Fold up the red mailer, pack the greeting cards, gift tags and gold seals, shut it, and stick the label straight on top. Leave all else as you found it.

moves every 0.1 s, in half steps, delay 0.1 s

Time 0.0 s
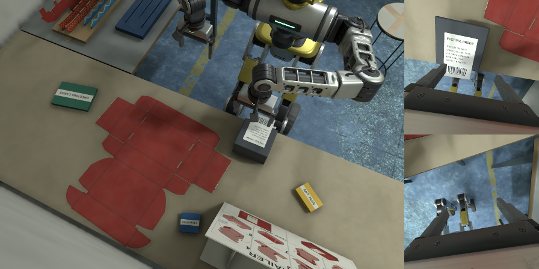C565 R490714438500600500412500548110e459671502 L537719370500600500412500547110e608674371

hold
B500500496
B500500486
B500500473
L498500502 B500500460
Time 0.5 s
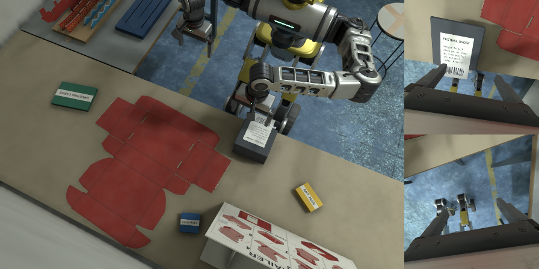C565 R489714442500600500414500551110e460671507 L533719372500600500414500551110e604674370

R500500502 B500500449
B500500440
R500500502 B500500433
B500500428
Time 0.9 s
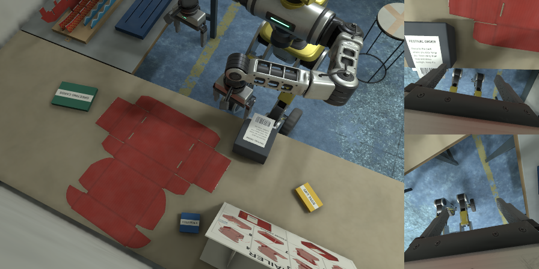C565 R484714459500600500425500566110e468671529 L515720383500600500424500566110e584674368

B500500426
B500500426
B500500429
B500500435
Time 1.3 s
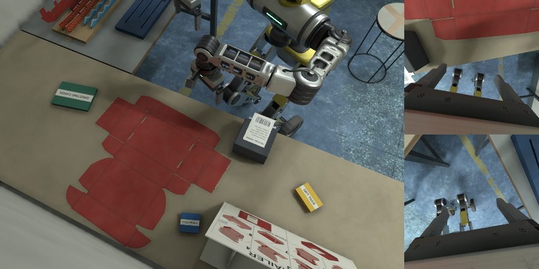C565 R482714482500600500441500581110e482671553 L495720401500600500441500581110e560674371

B500500443
L500500500 B500500453
B500500464
B500500477
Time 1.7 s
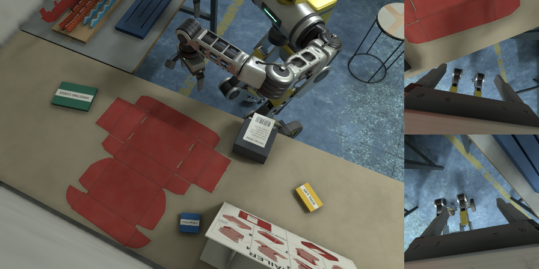C565 R484714496500600500453500588110e492671565 L486719414500600500453500588110e547674375

R500500498 L500500498
R498500498 B508500506
B523500522
R496502497 L499502496 B538501536
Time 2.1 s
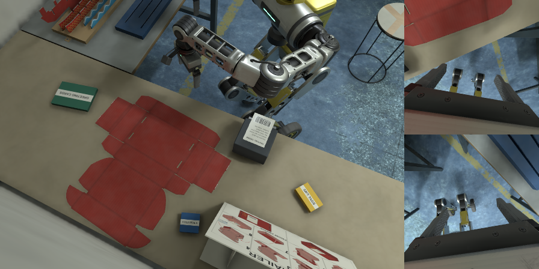C565 R481714494500600500453500588110e490671565 L482719412500600500453500588110e542674373

R497502495 B547502544
B547502543
B539501536
B524501523
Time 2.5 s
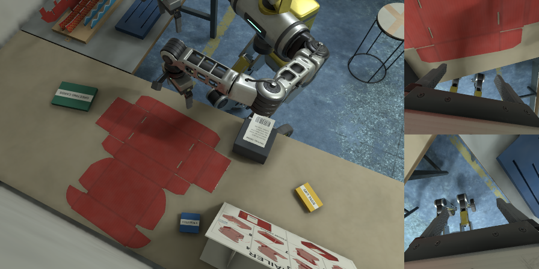C565 R462714470500600500442500582110e463671542 L474720389500600500442500581110e539674359

hold
R503498505 L502498502
B499500500
B502500502
